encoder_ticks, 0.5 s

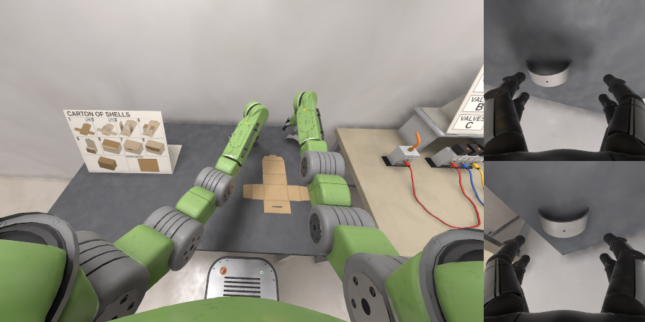R joints 3 44 28 25 142 92 89, 763 -274 83, 34 -19 -92, 49 87 0, 122, tips 18 -69 147, 18 69 146, -18 69 146, -18 -69 147. L joints -24 37 23 46 17 -111 -5, 693 18 80, 35 20 -92, -48 88 1, 121, tips 18 69 146, 18 -68 147, -18 -68 147, -18 69 146. Torso joints 713. Base. Head 2 54. Camera 108 2 700, 58 2 -81, 4 -100 0
2079,2549,2372,2334,3668,3094,3066,122,18,-69,147,18,69,146,-18,69,146,-18,-69,147,1779,2474,2306,2568,2242,787,1993,121,18,69,146,18,-68,147,-18,-68,147,-18,69,146,713,0,0,2048,2072,2663

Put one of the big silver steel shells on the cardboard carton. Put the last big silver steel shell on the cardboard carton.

2079,2546,2375,2335,3667,3096,3065,122,18,-69,146,18,68,146,-18,68,146,-18,-69,146,1769,2639,2180,2432,2138,938,1983,121,18,69,146,18,-68,146,-18,-68,146,-18,69,146,713,0,0,2048,2072,2663
